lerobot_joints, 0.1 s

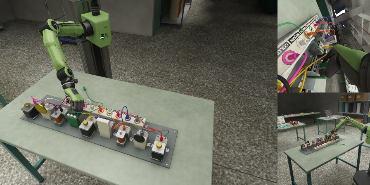R joints -49 133 82 -7 99, 623 -519 92, 25 -49 -84, 94 33 9, 12, tips 15 28 124, 15 66 125, 6 43 73, -10 41 65. Torso joints 563. Base. Camera 1342 -662 796, -58 49 -66, 65 76 -1
{"j1.pos": -49.4, "j2.pos": 132.8, "j3.pos": 81.8, "j4.pos": -7.0, "j5.pos": 99.3, "grip.pos": 12, "thumb_x.pos": 15.4, "thumb_y.pos": 28.0, "thumb_z.pos": 124.1, "index_x.pos": 15.5, "index_y.pos": 66.2, "index_z.pos": 125.5, "middle_x.pos": 5.9, "middle_y.pos": 43.5, "middle_z.pos": 73.4, "ring_x.pos": -9.8, "ring_y.pos": 40.9, "ring_z.pos": 65.0, "t1.pos": 562.7, "forward.pos": 0.0, "left.pos": 0.0, "turn_left.pos": 0.0}

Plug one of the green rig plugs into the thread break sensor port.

{"j1.pos": -45.8, "j2.pos": 131.3, "j3.pos": 80.8, "j4.pos": -1.8, "j5.pos": 95.3, "grip.pos": 14, "thumb_x.pos": 15.8, "thumb_y.pos": 26.7, "thumb_z.pos": 124.1, "index_x.pos": 14.7, "index_y.pos": 66.3, "index_z.pos": 125.5, "middle_x.pos": 5.7, "middle_y.pos": 43.4, "middle_z.pos": 73.8, "ring_x.pos": -9.7, "ring_y.pos": 40.0, "ring_z.pos": 69.2, "t1.pos": 555.1, "forward.pos": 0.0, "left.pos": 0.0, "turn_left.pos": 0.0}
